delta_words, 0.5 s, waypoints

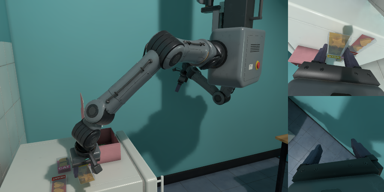R 278 336 1747, -28 89 37, 32 -28 91, 94. L -231 446 713, -22 88 42, -89 0 -46, 53. Camera 1355, 0 22 97, 100 2 0

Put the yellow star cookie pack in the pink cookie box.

R right 1 L right 65 up 59 away 70 tipaway 5 cw 4 tipleft 1 close 6
